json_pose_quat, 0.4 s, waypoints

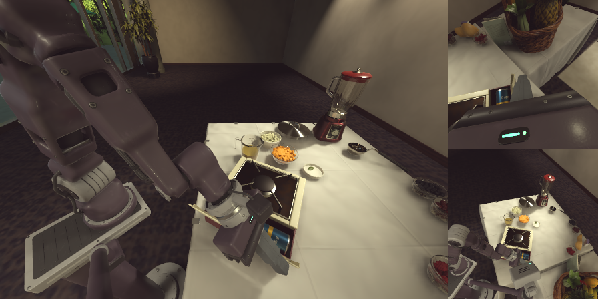R 306 -417 196, 17 -66 -73, -97 -25 0, 0. Camera 171 -400 548, 56 54 -63, 70 -71 0
{"arm": {"position": [0.306, -0.417, 0.196], "rotation": [0.226, 0.736, -0.568, 0.290], "gripper": 0.000}}

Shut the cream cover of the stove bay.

{"arm": {"position": [0.342, -0.407, 0.169], "rotation": [0.225, 0.737, -0.568, 0.289]}}
